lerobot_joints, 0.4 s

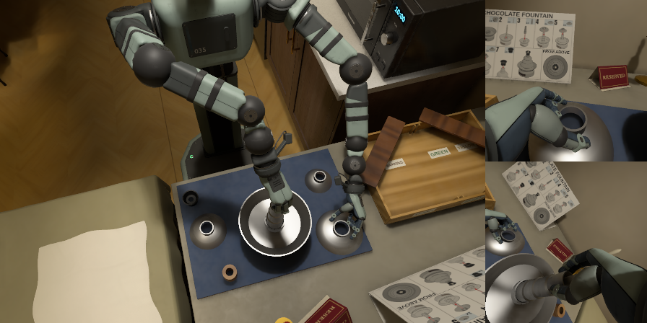R joints 115 -8 55 72 47 0 -19, 589 78 269, 0 -2 -100, 97 26 -1, 23, tips 14 20 104, 18 54 105, 4 57 105, -10 49 102. L joints 64 41 60 57 -20 4 -16, 646 281 50, 40 -67 -62, -86 -51 0, 47, tips 13 1 104, 13 -80 106, 5 -37 62, -8 -34 56. Torso joints 820. Base. Camera 900 -66 1113, -47 8 -88, 23 97 -4
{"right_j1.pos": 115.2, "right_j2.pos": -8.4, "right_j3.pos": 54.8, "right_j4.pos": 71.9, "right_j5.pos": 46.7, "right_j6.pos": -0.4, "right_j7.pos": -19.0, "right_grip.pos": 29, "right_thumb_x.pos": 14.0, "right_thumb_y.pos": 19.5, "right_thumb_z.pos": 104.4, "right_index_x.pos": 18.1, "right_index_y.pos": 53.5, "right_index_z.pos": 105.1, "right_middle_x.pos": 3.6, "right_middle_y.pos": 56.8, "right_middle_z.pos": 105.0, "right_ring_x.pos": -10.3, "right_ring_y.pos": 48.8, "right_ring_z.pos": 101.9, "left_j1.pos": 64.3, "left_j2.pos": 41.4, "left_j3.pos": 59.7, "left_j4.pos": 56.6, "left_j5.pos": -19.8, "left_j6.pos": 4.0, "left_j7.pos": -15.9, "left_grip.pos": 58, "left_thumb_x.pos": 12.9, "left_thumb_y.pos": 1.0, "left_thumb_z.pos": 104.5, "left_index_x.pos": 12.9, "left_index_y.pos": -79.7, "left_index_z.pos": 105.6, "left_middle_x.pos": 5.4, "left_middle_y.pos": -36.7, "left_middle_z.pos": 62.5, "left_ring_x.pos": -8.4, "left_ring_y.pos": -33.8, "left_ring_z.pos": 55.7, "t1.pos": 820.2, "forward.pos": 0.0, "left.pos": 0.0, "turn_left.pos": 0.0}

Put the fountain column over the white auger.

{"right_j1.pos": 115.2, "right_j2.pos": -8.4, "right_j3.pos": 54.8, "right_j4.pos": 71.9, "right_j5.pos": 46.7, "right_j6.pos": -0.4, "right_j7.pos": -19.0, "right_grip.pos": 30, "right_thumb_x.pos": 14.0, "right_thumb_y.pos": 18.5, "right_thumb_z.pos": 104.1, "right_index_x.pos": 18.1, "right_index_y.pos": 54.5, "right_index_z.pos": 105.1, "right_middle_x.pos": 3.7, "right_middle_y.pos": 57.8, "right_middle_z.pos": 105.0, "right_ring_x.pos": -10.3, "right_ring_y.pos": 49.8, "right_ring_z.pos": 101.9, "left_j1.pos": 64.3, "left_j2.pos": 41.4, "left_j3.pos": 59.6, "left_j4.pos": 56.7, "left_j5.pos": -19.8, "left_j6.pos": 4.0, "left_j7.pos": -15.9, "left_grip.pos": 48, "left_thumb_x.pos": 12.9, "left_thumb_y.pos": -5.5, "left_thumb_z.pos": 104.5, "left_index_x.pos": 12.9, "left_index_y.pos": -74.6, "left_index_z.pos": 105.7, "left_middle_x.pos": 5.4, "left_middle_y.pos": -36.7, "left_middle_z.pos": 62.8, "left_ring_x.pos": -8.4, "left_ring_y.pos": -34.3, "left_ring_z.pos": 55.4, "t1.pos": 820.1, "forward.pos": 0.1, "left.pos": 0.0, "turn_left.pos": 0.0}
